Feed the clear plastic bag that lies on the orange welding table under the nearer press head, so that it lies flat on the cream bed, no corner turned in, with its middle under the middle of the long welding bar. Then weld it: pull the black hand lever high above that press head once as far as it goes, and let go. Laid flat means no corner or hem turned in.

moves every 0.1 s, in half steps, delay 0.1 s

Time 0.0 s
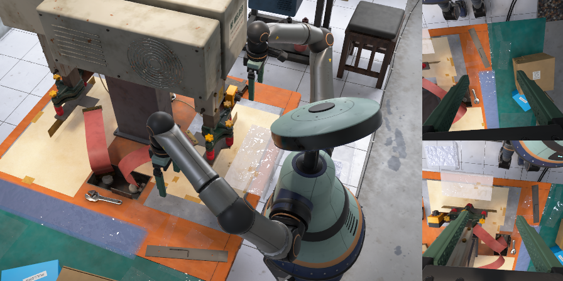C549 R527787555499600500463500407080e582762586 L461783457501600499463500407080e506749408

hold
R500504500 L500504500
R500518500e500518500 L500518500e500518500
R500534500e500536500 L500534500e501536502
R500546500e500546500 L500546500e500546500
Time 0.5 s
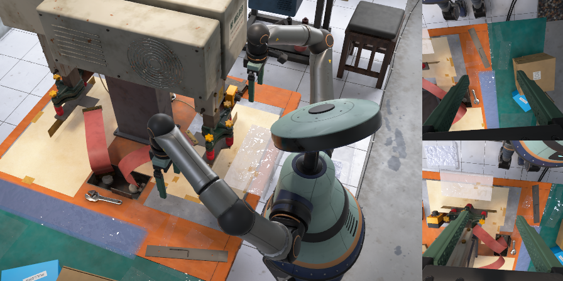C549 R527790555499600500463500407080e582763587 L461786456501600499463500407080e506750408

R500552500e501548504 L500552500e499546496
R500550500e501546504 L500550500e499544496
R500544500e501542502 L500544500e499542498
R500542500e500542500 L500542500e500542500
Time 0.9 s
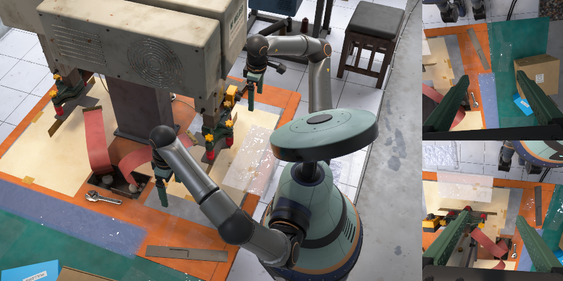C549 R527801555499600500463500407080e582774587 L461796457501600499463500407080e506760407

R500540500e500542500 L500542500e500542500
R500536500e500538497 L500534500e500540503
R500524500e498532494 L500524500e500536507
R500510500
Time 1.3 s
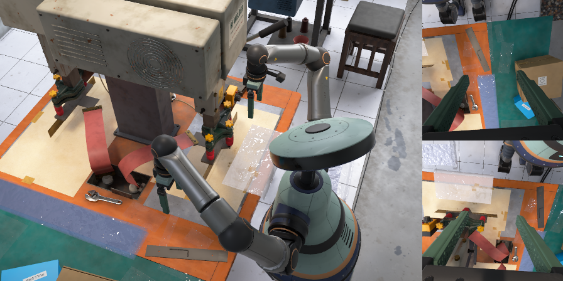C549 R527809555499600500463500407080e582783587 L461805456501600499463500407080e506769407

hold
hold
hold
hold
R497518507494502502500 L503510510502498499500e490506497
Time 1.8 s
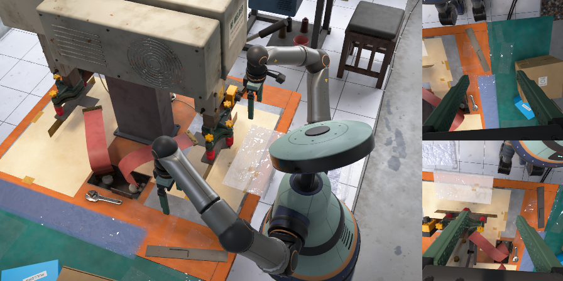C549 R527810555499600500463500407080e582785586 L461805457501600499463500407080e506772408

R497538512485504503500 L505524524504494495493e479514495
R495564524475506506500 L507540540506488491500e466520495
R494586529468510506500 L510554552509484489492e458526493
R497602534463516507500 L517566561509482486500e449534495
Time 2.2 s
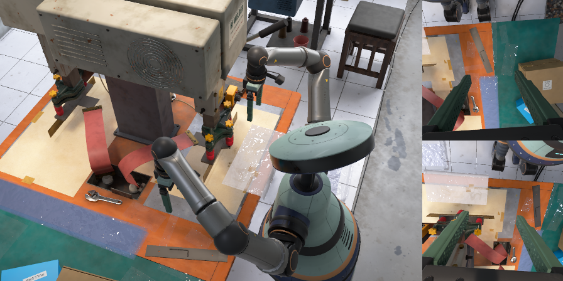C549 R526817558496599490460489409080e585792592 L462810461504600502467503406073e502774407

R501606536461520508500e550626552 L521572569513480483493e444544498
R508602541462522505500 L523572572513478483500e446546500
R514600549464524501500 L523574572514476482493e451544504
R517594557466526497500 L523574572514476482500e455542506
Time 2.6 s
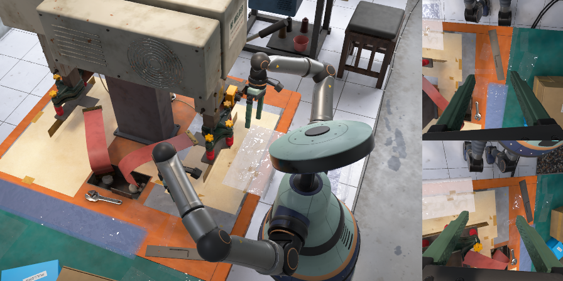C549 R526840566488592463450462422080e595817603 L466825476514598511482513402059e491783407

R517590564465528493500 L525574571514476482494e458542511
R516584570463528490500 L526572573514476482500
R515580575462528488500 L526572573514476482493
R516576580462530488500 L528572573514476482500
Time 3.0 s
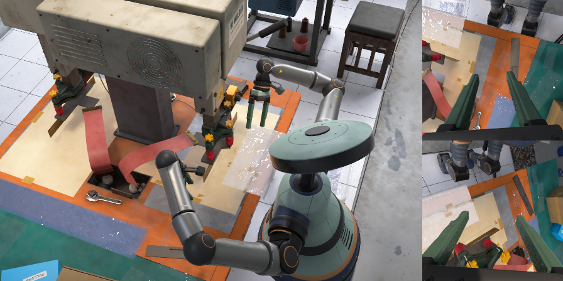C549 R529859580482580442434447447080e607836603 L471841491524594524503524403046e482791410

R517576581463532490500 L528572573513476481493e468540521
R515578578463536493500e506498498 L528572573515474479500
R510578575463540493500 L530570572515474479493e470542524
R505578568465544493500 L530570572515474479500e470554524
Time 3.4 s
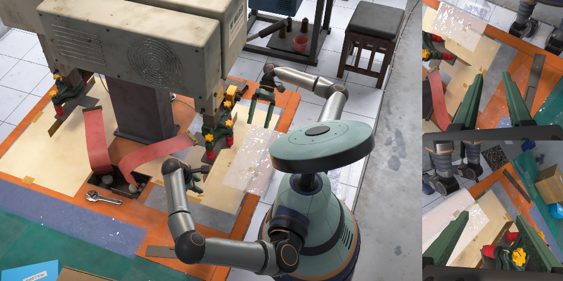C549 R533876597471561426421441482080e610840601 L478857507531587538524531408032e475798415

R500578562469546495500 L530570572515474479492e473556527
R496574552473550500500 L532570571515472479500
R494572546474552502500e482502506 L535570571515472479493
R494566539474552502500e482506506 L535570571515472479500
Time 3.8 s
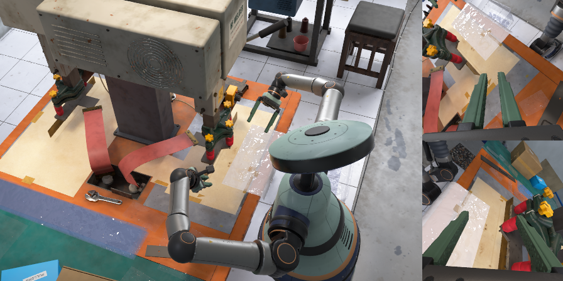C549 R533893611447544427421444524080e606838603 L485872523535577553547534419017e470809421

R492562533475552503500e485510503 L533570570514470478496
R496556528477554502500e494512499 L534570567515470477500
R500554527477554502500 L537570567516470478495
R503550525477554502500 L537570567516468478500
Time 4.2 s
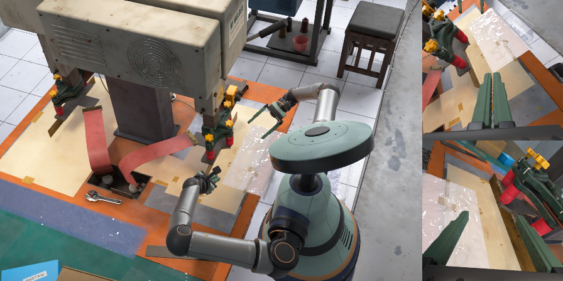C549 R532907618422530446439451561080e602840604 L493887538534565568569532435002e467819432

R505546521479550498500e511512495 L532566561515468479500
R506530515486536498500e517508493 L522548541509476486500
R505512506493518500500 L510524520504486495500
R502504503496510501500e506500498 L501514509502492499500
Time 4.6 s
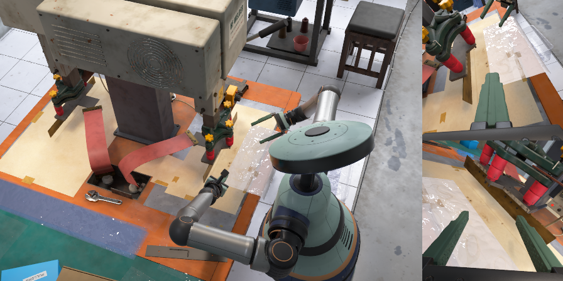C549 R533917623407523471464462585080e603842604 L501900550527554580585526454000e468827445

R501504502497508500500e505500496 L503512508503494498500
R501506502497508500500e505500496 L504512509503496498500
R501506502496506498500e503500498 L504510509502496496500
R500504503496506498500e503500498 L506510508500494497500
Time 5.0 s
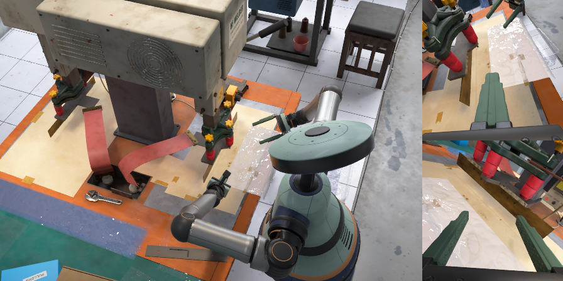C549 R533918623405522477470464588080e604842603 L501902552524551582588525459000e469828448

R500504503497506500500e503500498 L506510508502494499500
R501506502497508500500e503502498 L506512508503494498500
R500506503497508500500e503502498 L504512509502494496500
R500504500497506500500e503502498 L504510509502494496500
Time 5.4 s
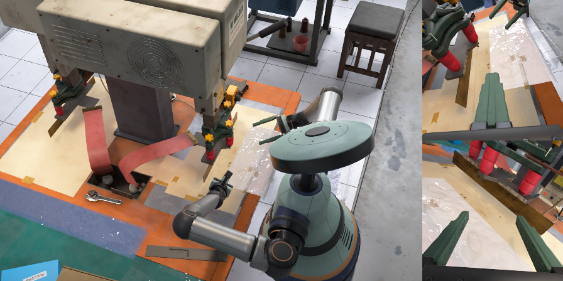C549 R533919623404523481474467591080e605843603 L503905554521550584590524463000e470830451

R500506500496506501500 L506510508502494496500
R501506502496508501500e502502499 L506510508502494496500
R498506501497508500500 L505512511502494496500
R501508502496512498500 L507516513504492495500
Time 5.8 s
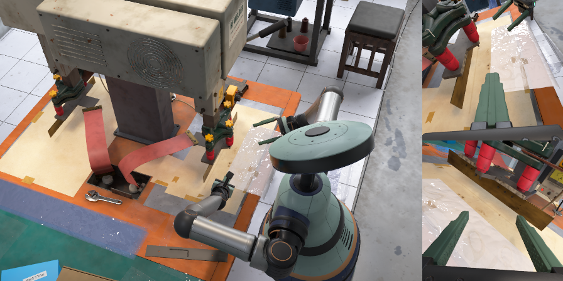C549 R533920624404522485479470593080e606843603 L504907556519548586592522467000e470832454

R501508502494514499500e505500496 L509518513504490495500
R501508502494514499500 L509518513504490495500
R502508503496514501500e499498498 L508516514504488495500
R503508500496514501500e491496501 L508520511503488493500
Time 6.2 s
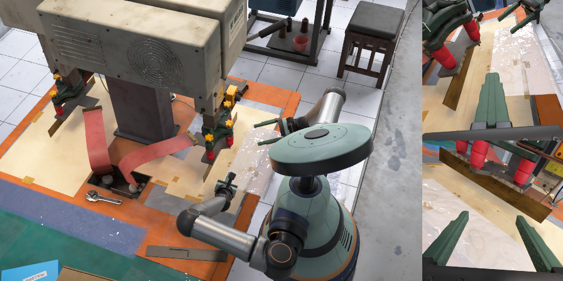C549 R534922624403523493487474596080e609843602 L505910559515545588595519474000e472837457

R502506503497516500500e484490505 L509516513504490495500
R503512500497516500500 L511522512504490495500
R502516503492528499500e525498490 L509534519507478490500
R506524508482542496500 L510550525510466483500
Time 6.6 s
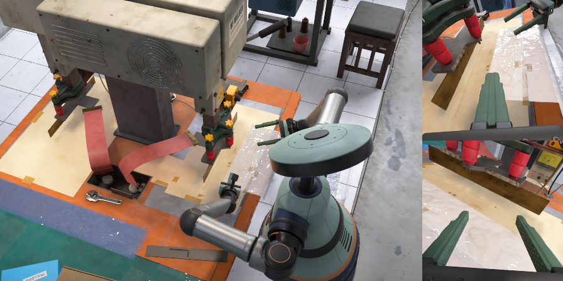C549 R534923626403524501496479598080e612844601 L508915562510542590597515483000e474842461

R507522513480550492500e547496473 L506556523510460483500e525618504
R506518508481548494500 L500552510507462485500
R505514506485540493500e567522449 L494540502505470489500e524604478
R503510500490528500500 L499528498504478492500
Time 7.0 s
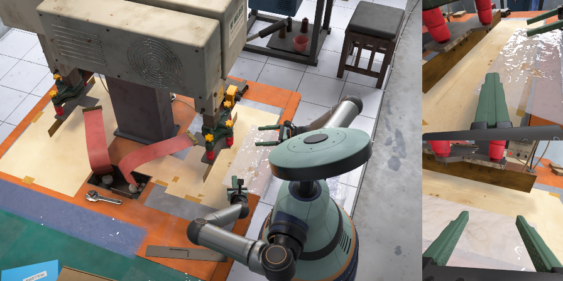C549 R536928628409533526525494597080e628851590 L509926566489536593599504510000e478863464

R502510499496518498500e525550432 L494518499e543518484
Re494512468 L502504499502496499500e539488492
R500502500500502497500e477480492 Le537482486
Re479488488 Le536490481
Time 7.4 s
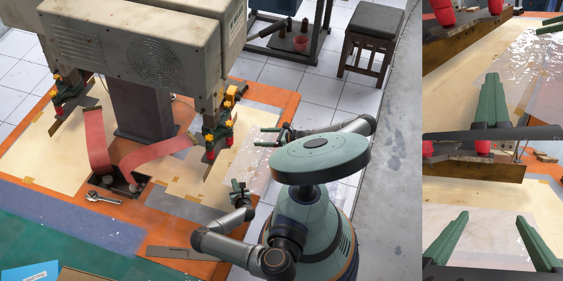C549 R537929629413535535537500593080e637862581 L509929566481535592598500520000e480873463

Re481488487 L500500500e536488481
Re481488487 Le536488481
R503502500e481488487 Le536488481
R504504499e482488486 Le536488481
R506504498e481488487 Le536488481
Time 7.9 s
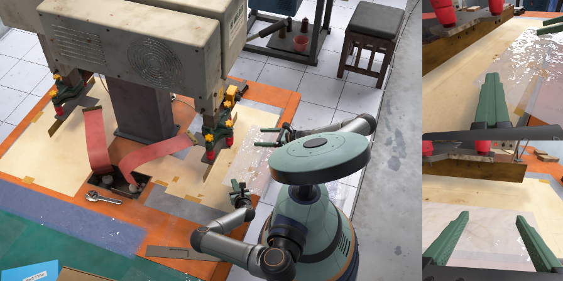C549 R537929629413535535537500593080e637861581 L509930566481535592598500520000e480873463

R504504499e481488487 Le536488481
R503502500e479488488 Le536488481
Re479490488 Le536488481
Re479488488 Le536488481
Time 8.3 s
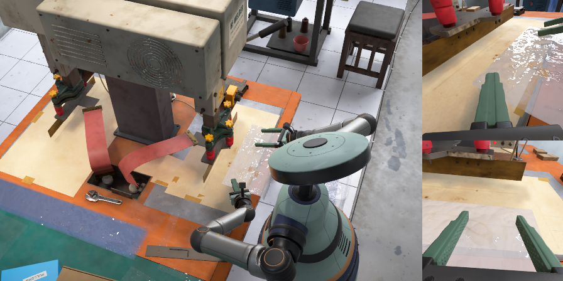C549 R538930629413535535537500593080e637861581 L509930566481535592598500520000e480873463

Re479488488 Le536488481
Re481488487
Re481488487
R502494499500500500500
R502484499
R506468498e515488484
R509452496e524482475
R512442496e524474472
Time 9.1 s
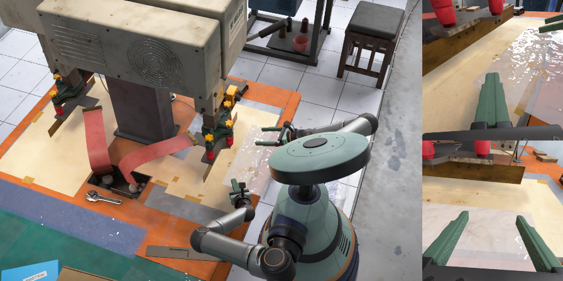C549 R538926628413536535537500593080e639859579 L509930566481535592598500520000e480873463

R510440497e521468475
R509448499e516468481
R506464498e511476487
R503478498
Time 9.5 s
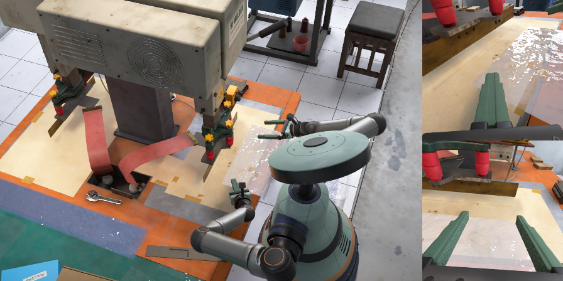C549 R541914628413536535537500593080e643853574 L509930566481535592598500520000e480873463

R502488499
R500498500
hold
hold
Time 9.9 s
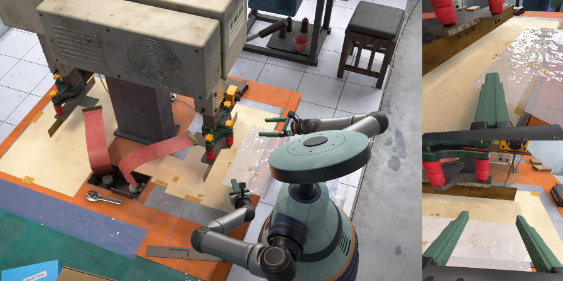C549 R541911627413536535537500593080e644851573 L509930566481535592598500520000e480872463

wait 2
R498498501
R494496502
R493496500
hold
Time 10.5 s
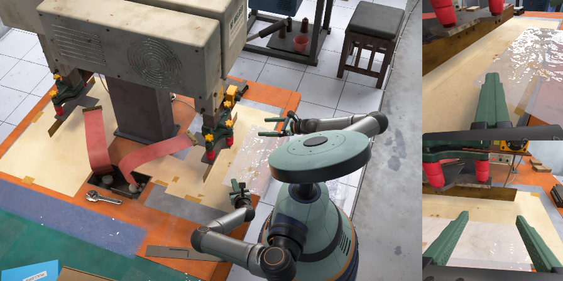C549 R540910627413535535537500593080e644851573 L509930566481535592598500520000e480872463

hold
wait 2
R502502499499500498500
R503508498499500496500
R505514496498498494500
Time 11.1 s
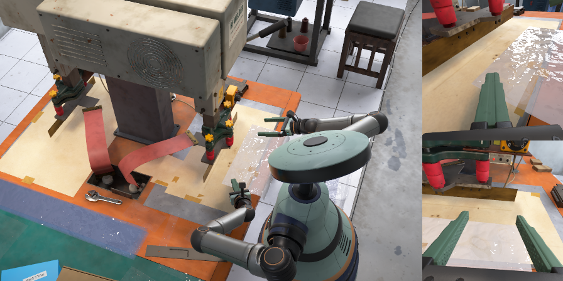C549 R540911627414536535537500593080e644851573 L509930566481535592598500520000e480872463

R505518496496498491500
R508524497495500489500
R512528496495500486500
R516532498494502485500
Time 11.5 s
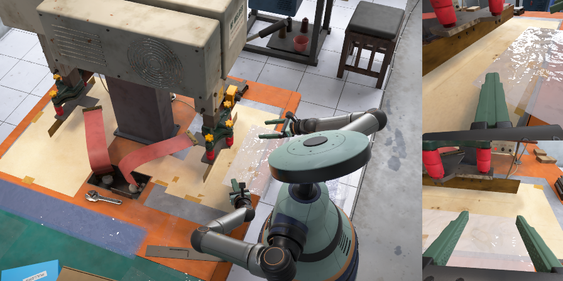C549 R542915626416543533537500593080e643849575 L509930566481535592598500520000e480872463

R518534501494504482500
R524534505496506481500
R524530510497506482500
R525528514500508483500
